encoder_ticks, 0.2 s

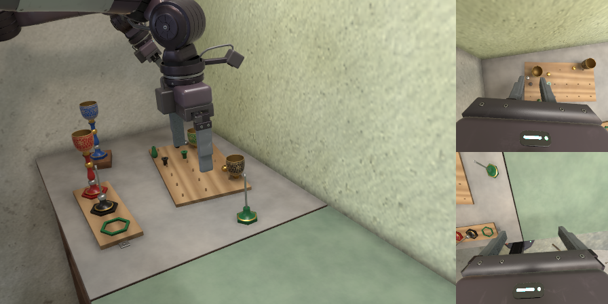R joints 147 28 -144 87 -75 49 132, 527 -260 1112, 0 0 -100, 0 -100 0, 110. L joints 120 44 -120 59 -61 20 -80, 709 390 1083, 50 -10 -86, -18 -98 0, 32. Torso joints 688. Base. Camera 306 -885 1406, 38 83 -42, 89 -44 -6
3716,2363,413,3036,1198,2601,3549,110,3418,2549,680,2721,1350,2275,1139,32,688,0,0,2048

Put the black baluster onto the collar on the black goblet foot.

3718,2365,411,3037,1198,2600,3547,110,3421,2551,682,2726,1349,2272,1142,32,688,0,7,2036
